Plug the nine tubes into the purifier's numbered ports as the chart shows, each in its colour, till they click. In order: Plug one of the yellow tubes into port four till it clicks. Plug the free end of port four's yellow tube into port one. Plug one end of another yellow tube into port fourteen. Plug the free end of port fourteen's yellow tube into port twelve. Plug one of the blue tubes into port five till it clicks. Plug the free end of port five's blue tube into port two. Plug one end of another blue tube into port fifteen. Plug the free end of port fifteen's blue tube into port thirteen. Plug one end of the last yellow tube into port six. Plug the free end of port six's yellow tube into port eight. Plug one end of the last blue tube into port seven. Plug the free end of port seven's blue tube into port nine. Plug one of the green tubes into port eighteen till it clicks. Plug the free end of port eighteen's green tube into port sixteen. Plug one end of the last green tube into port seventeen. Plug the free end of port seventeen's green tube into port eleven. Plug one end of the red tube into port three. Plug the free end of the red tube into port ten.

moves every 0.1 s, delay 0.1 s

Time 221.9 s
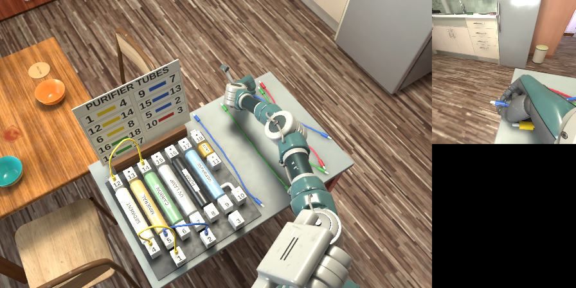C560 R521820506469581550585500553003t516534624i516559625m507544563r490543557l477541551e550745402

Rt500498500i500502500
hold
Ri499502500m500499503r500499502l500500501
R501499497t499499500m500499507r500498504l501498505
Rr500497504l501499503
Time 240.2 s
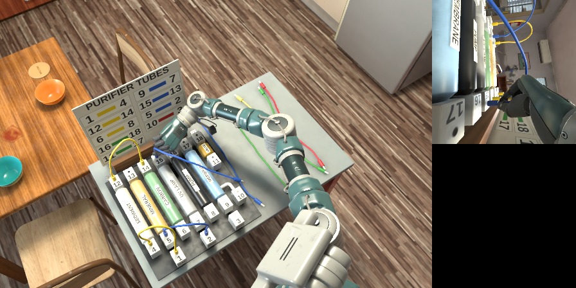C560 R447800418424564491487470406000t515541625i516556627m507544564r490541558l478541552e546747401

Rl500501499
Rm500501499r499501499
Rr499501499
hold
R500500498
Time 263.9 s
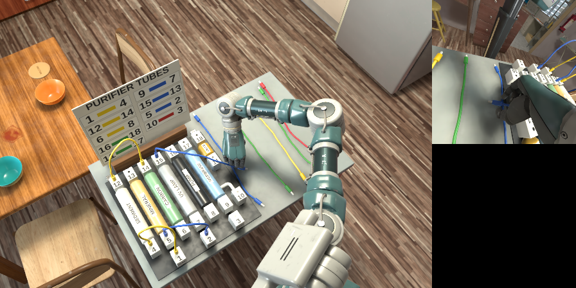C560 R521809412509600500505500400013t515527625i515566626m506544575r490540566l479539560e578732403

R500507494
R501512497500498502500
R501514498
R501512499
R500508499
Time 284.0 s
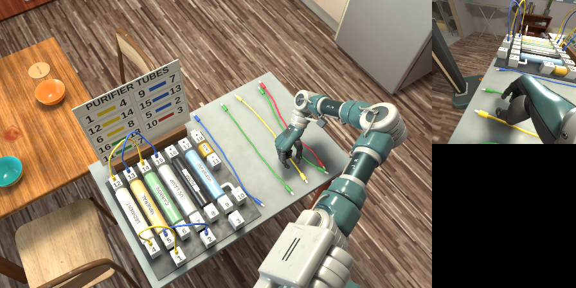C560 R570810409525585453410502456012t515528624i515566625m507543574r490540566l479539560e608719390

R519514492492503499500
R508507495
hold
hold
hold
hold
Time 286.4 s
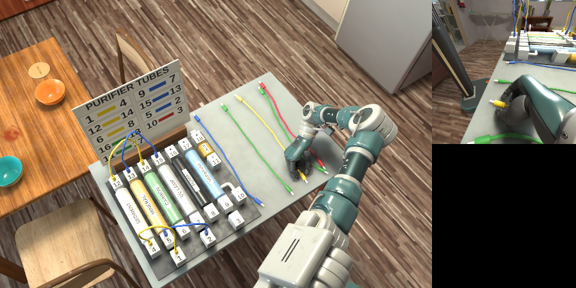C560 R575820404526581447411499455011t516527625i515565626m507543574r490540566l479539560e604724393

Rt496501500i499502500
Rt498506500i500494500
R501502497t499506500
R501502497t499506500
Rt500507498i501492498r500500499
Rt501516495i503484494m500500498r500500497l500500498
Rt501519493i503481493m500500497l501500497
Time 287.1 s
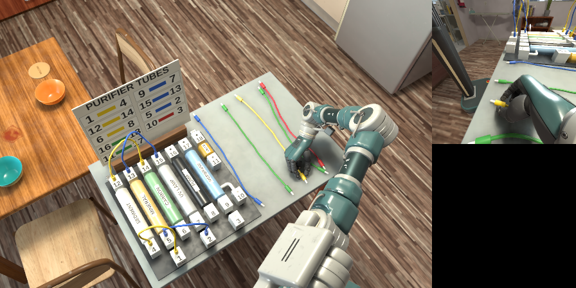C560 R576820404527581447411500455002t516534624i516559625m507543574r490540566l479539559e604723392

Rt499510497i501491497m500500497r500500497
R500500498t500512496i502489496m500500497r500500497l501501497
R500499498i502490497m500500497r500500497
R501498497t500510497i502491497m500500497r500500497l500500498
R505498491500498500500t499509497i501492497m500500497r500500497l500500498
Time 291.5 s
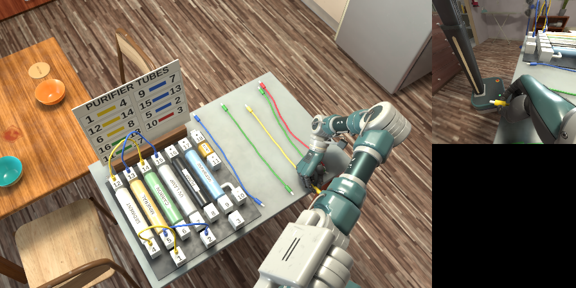C560 R586820391532581450416500446000t515535624i516556625m506544568r490540561l479540555e609716389

Rm500500497r500501497l500500498
R498496499499500500500t505535482i507466480m500500497l500501498
R495490500498499501500t506541477i509461474
R488482499494499504500t506542476i509459473m500501498r500501499l500501499
R479477497489499506500m500501498l500501499
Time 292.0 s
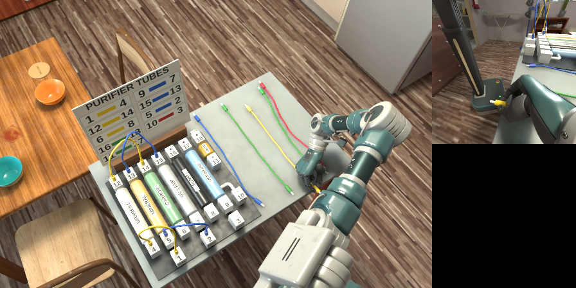C560 R584817391531580448417496445000t515536624i516556625m506544564r490541557l478541552e609716389

R470475493486498509500t507541476r500501499
R464475490485498511500
R461475487486498514500
R459475486487499516500i509458472r499501499
R459476484488499517500
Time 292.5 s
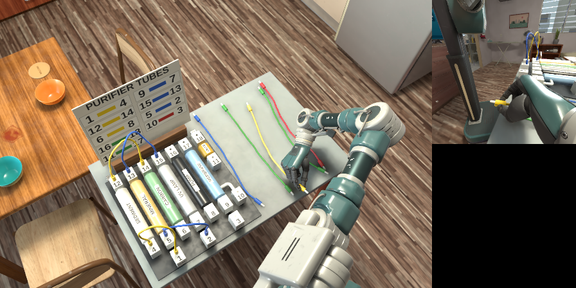C560 R566804386517570431422466447000t515537623i516557626m506545563r490542556l478541551e606720391

R458477484490498518500
R458478484492498519500
R459479483494498519500
R460480483496498519500
R461481484498498520500
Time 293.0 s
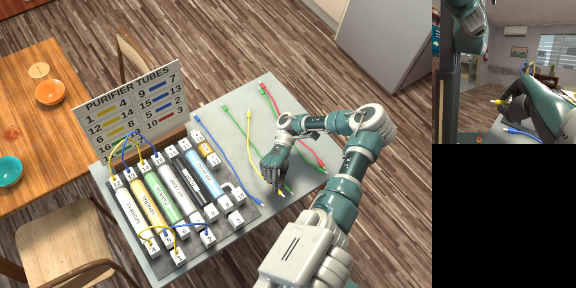C560 R544792378499563422440437450000t515537623i516557626m506545563r490542556l478541551e603724393

R462483485499497520500
R464485485501496520500
R465486485502496520500
R467487486503496520500
R467489486504495520500
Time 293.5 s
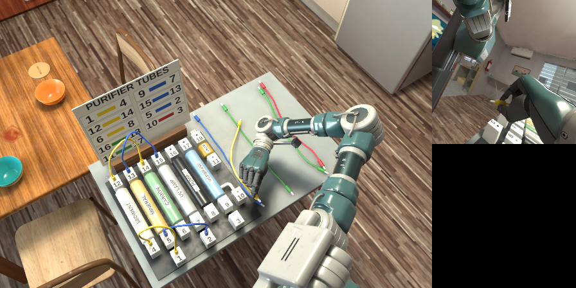C560 R525785371482561423469422446000t515537623i516557626m506545563r490542556l478541551e598729396

R469491487505495519500
R470492488505494519500
R471493488505494518500
R472495488506493518500
R473496489507493518500e478508507
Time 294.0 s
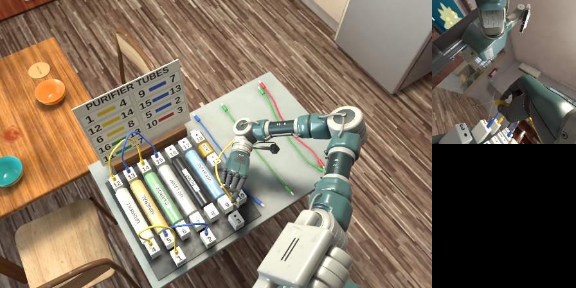C560 R510781366471560425501422437000t515537623i516557626m506545563r490542556l478541551e589735399

R473498490507492518500t508540477r500501500e475508507
R473499491508492517500e475510506
R475501490508491517500
R476501491508491517500
R476503491508490516500
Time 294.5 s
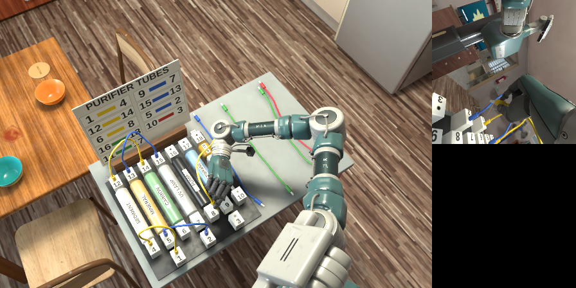C560 R496781362463559428533436431000t516536623i516557626m506545563r490543556l478541551e577740402

R476504491508490515500
R476506491508490515500
R477507492509490515500
R478510493509489515500
R478512493509489515500
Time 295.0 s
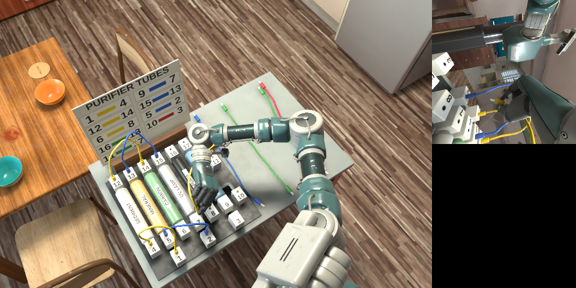C560 R484785358461559430560459432000t519537623i516557626m506545563r490543556l478541551e563745402

R477515493509489514500
R477518492509488514500t502539477i510458472
R479522492508490511500
R483525493506494507500
R489521494503497503500
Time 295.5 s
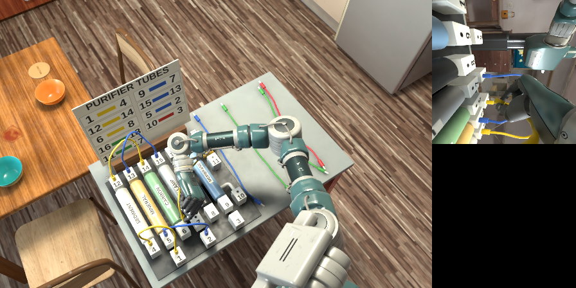C560 R473795355460560431577481440000t520537623i516557626m507545563r490543556l478541551e549750400

Rt500539478i510457471
hold
R501499499
hold
hold
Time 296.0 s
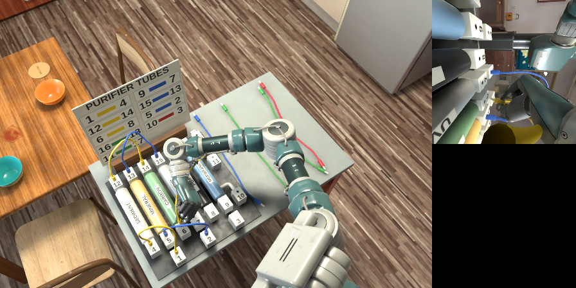C560 R471798354461560431578482440000t519537623i516558626m507545563r490543556l478541551e547752400

hold
hold
Rt500538478i510456470
hold
hold
Rt503540476i510456471
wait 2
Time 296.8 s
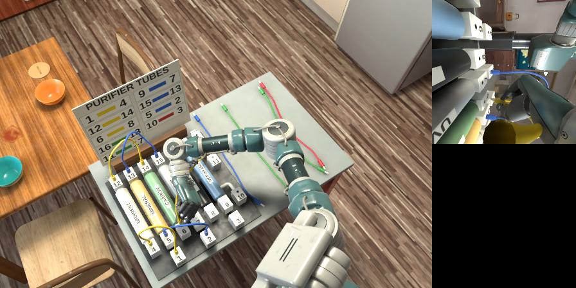C560 R471798354461560431578482440000t519537623i516558626m507545563r490543556l478541551e547752400

hold
hold
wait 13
R501500499504500504500
R501501498509500508500
R502501498511500510500
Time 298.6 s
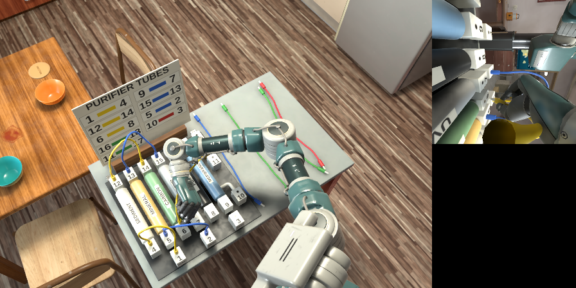C560 R471798355459561432579487440000t519537623i516558626m507545563r490543556l478541551e549751400

R501502498511500510500
R501502499511500510500
R501502498511500510500
R501501498507500506500e506494502
R501500498
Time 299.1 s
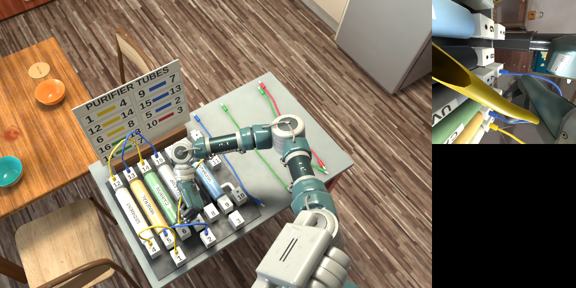C560 R471799355448565444579512440000t519537623i516558626m507545563r490543556l478541551e554748402

hold
hold
hold
R501501499501500501500
R501502498502500501500
R501504498502500501500
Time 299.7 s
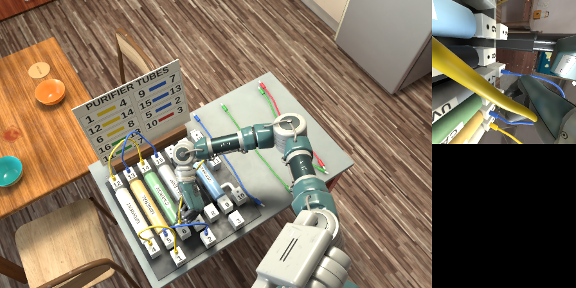C560 R472800355447565445579514440000t519537623i516558626m507545563r490543556l478541551e555747402

R500505498
R500507499
R500507499
R501506499
hold
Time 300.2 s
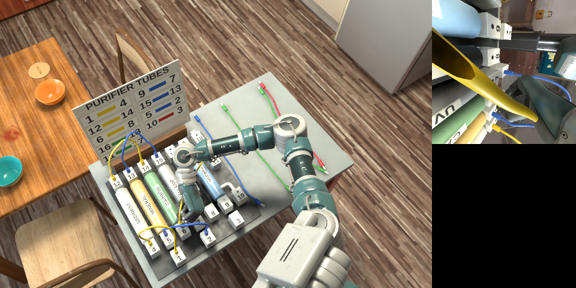C560 R472802354446565446579515440000t519538623i516558626m507545563r490543556l478541551e554748402

hold
hold
hold
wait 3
R499504500500500499500
R498507501499500497500
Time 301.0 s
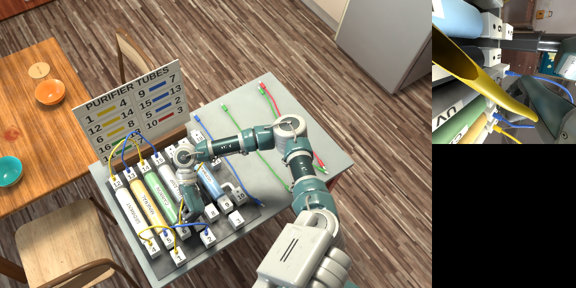C560 R471803354447565446579514440000t519538623i516558626m507545563r490543556l478541551e554748401

R497510502498500497500
R496512503498500497500
R496514503499500496500
R496512503499500497500
R497512501t504535479
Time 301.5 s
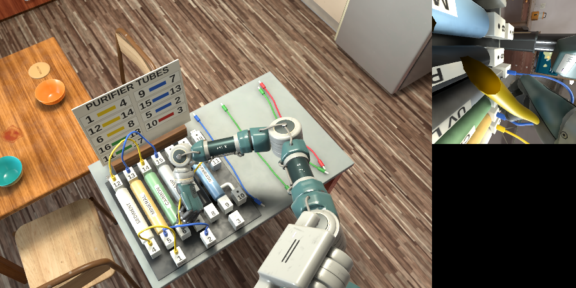C560 R470805356450565443580508440000t516544621i515564627m507545563r490543556l478541551e550751400

hold
hold
R500509499
hold
hold
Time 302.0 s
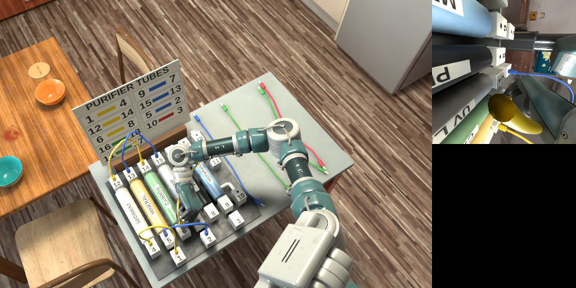C560 R470806356450565442579507440000t514545620i515566627m507545563r490543556l478541551e550751400

R500502499
R500497499
R500497499
R500498499501500500500
hold
hold
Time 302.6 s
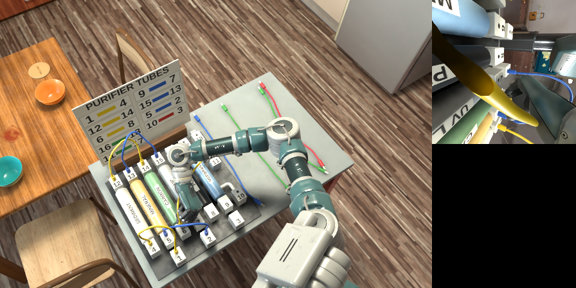C560 R470805356451566443580507440000t516545621i515566627m507545563r490543556l478541551e550750400

hold
Rt504527484i510453476m500500501
R500500500t501510495i505469488m500500502r500500503l500499501
Rt499489502i501492497m500499506r500496506l501498506
Rt499482503i500502498m500499510r500497509l501498507
R499501501t498481503l501499507
R500500501t499491502i499498498m500498504r500500505l500500505
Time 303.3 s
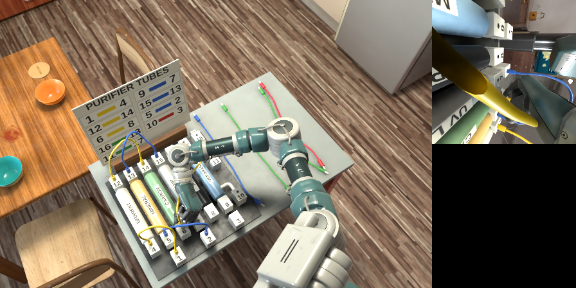C560 R470805356451566443579507440011t515530624i515569626m507544572r490540564l479539558e550750400

R507496504t499497501i499497499m500500502l500500504
R514492508t500501500r500500501
R522488513t500501500i500497500
R528486514l500500499
R534485515l500500498
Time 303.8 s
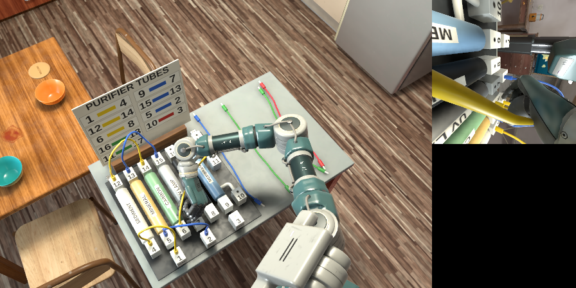C560 R477801361451566443579507440012t515527624i515566625m507543574r490540567l479539562e558747402

R537485514i500500501
R536486512
R532488510
R520492506i500500499
hold
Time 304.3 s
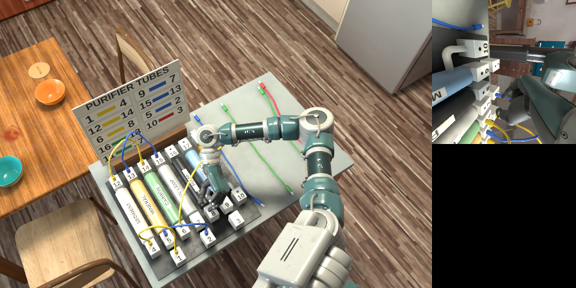C560 R493795368450566443579508440012t515527624i515566626m507543574r490540567l478539560e574740402

hold
hold
hold
hold
R501492506502500499500
R501484515505500499500
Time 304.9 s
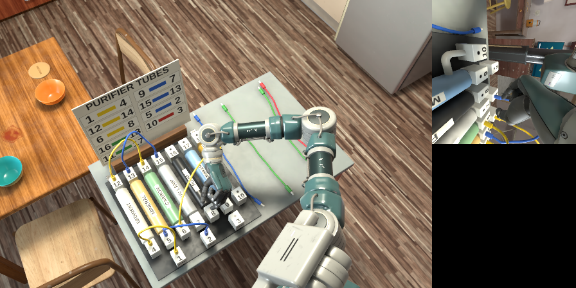C560 R493795368451566443580507440012t515527624i515566625m507544574r490540567l478539560e574740402

R500481528509500498500
R500484538513500497500
R500489544516501496500
R501494546518501495500e494490502
R504498544519501494500
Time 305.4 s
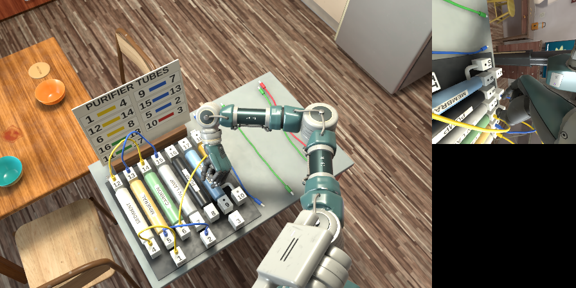C560 R494788388455580460580516442012t515527624i515566625m507544574r490540567l478539560e572736403

R506500542519502494500
R509504538519502493500
R511506537518503493500
R513508535518503492500
R515511535517504491500
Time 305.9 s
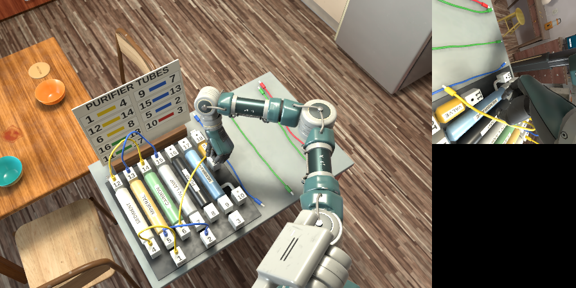C560 R499791410464593489580524445012t515527624i515566625m507544574r490540567l478539560e571734404

R516515534516504490500
R515519533514504490500
R510521525510503492500
R505521517507503494500
R501514507
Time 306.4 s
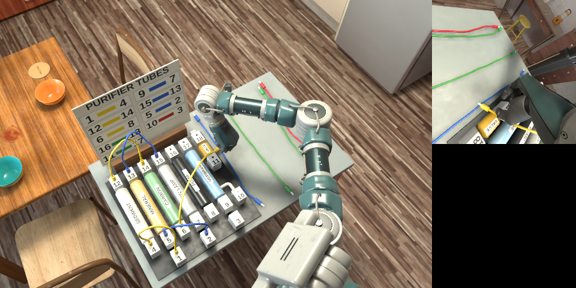C560 R505800426478597510580524445012t515527624i515566625m507544574r490540567l478539560e567735404

R500505501
R501499499501500500500
hold
hold
hold
R496506500497503497500
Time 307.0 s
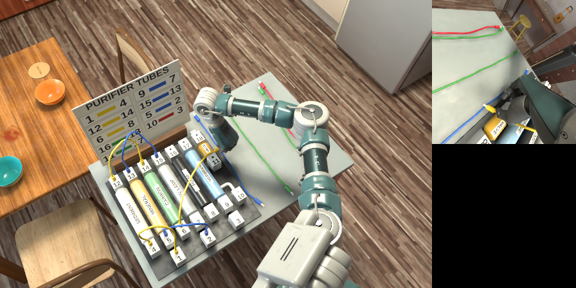C560 R505802427479597512580524445012t515527624i515566625m507544574r490540567l478539560e567736404

R492512502494506495500
R489516503493507494500
R490515504494507495500
R494515502
R498514500499502499500
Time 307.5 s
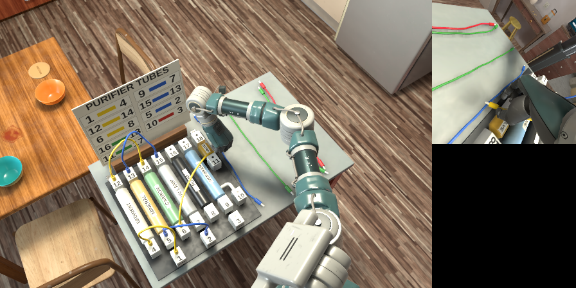C560 R501808428488599504576512436012t515527624i515566625m507544574r490540567l478539560e555741403

R500513499500500500500
R500511499
R499508499
R499505499
hold
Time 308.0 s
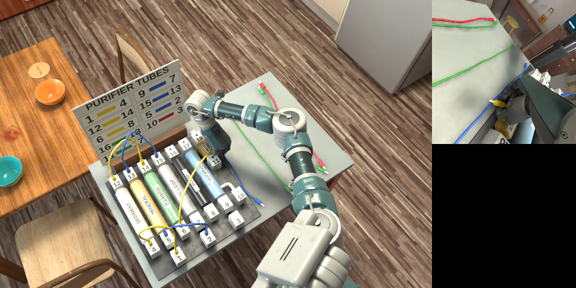C560 R501814429489599504576511435012t515527624i515566625m507544574r490540567l478539560e553743403

hold
hold
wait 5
Rt500505500i500497500
hold
Rt500505500i500496500
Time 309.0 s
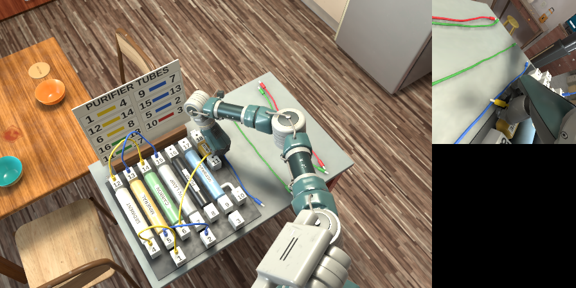C560 R501815429488599504576511436008t515531624i515564625m507544574r490540567l478539560e553743403

Rt500505500i500496500
Rt500504500i500496500
Rt500504500i501496500
Rt500501500i500499500
Rt501510497i502492497m500500499r500500498l501500499
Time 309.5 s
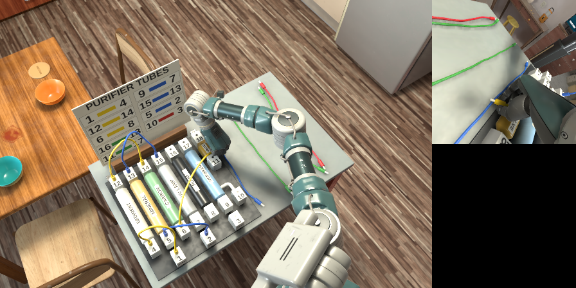C560 R501815429488599504576511436002t515535625i516560626m507544574r490540567l478539560e553743403

Rt502519493i503483493m500500497r500500497l501500497
Rt503525489i504477490r500500497
Rm500500497r500500497l501500497
Ri503477490m500500497r500500497l501500497
Ri503477490m500500497r500500497
